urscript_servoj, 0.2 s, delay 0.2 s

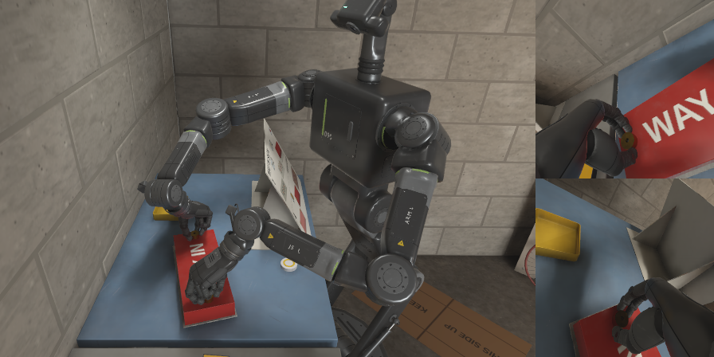R joints 80 10 -103 56 102 -107 -161, 457 -125 63, 0 -1 -100, -88 -47 1, 22, tips 16 28 124, 24 66 125, 6 64 125, -10 42 56, -22 41 51. L joints 42 31 -54 102 24 -76 47, 505 119 63, 0 0 -100, -99 12 0, 22, tips 16 -28 124, 24 -65 125, 7 -65 125, -10 -42 56, -22 -41 51. Torso joints 385. Base. Camera 707 759 750, -42 -77 -49, -88 47 3
servoj([1.3891, 0.1685, -1.8028, 0.9699, 1.7716, -1.8719, -2.8119]) # right
rq_move(197) # right
set_thumb([0.016, 0.028, 0.124]) # right
set_index([0.024, 0.066, 0.125]) # right
set_middle([0.006, 0.064, 0.125]) # right
set_ring([-0.010, 0.042, 0.056]) # right
set_little([-0.022, 0.041, 0.051]) # right
servoj([0.7264, 0.5375, -0.9445, 1.7802, 0.4206, -1.3313, 0.8238]) # left
rq_move(195) # left
set_thumb([0.016, -0.028, 0.124]) # left
set_index([0.024, -0.065, 0.125]) # left
set_middle([0.007, -0.065, 0.125]) # left
set_ring([-0.010, -0.042, 0.056]) # left
set_little([-0.022, -0.041, 0.051]) # left
set_torso([0.385])
set_base([0.000, 0.000, 0.0000])

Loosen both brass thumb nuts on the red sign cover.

servoj([1.3341, 0.2836, -1.6670, 0.9419, 1.9489, -1.7493, -2.3242]) # right
rq_move(177) # right
set_thumb([0.016, 0.024, 0.124]) # right
set_index([0.024, 0.070, 0.125]) # right
set_middle([0.006, 0.068, 0.125]) # right
set_ring([-0.010, 0.041, 0.058]) # right
set_little([-0.022, 0.041, 0.052]) # right
servoj([0.8295, 0.6495, -1.0036, 1.6496, 0.9853, -1.0203, 0.0333]) # left
rq_move(180) # left
set_thumb([0.016, -0.025, 0.124]) # left
set_index([0.024, -0.068, 0.125]) # left
set_middle([0.007, -0.070, 0.125]) # left
set_ring([-0.010, -0.042, 0.057]) # left
set_little([-0.022, -0.041, 0.052]) # left
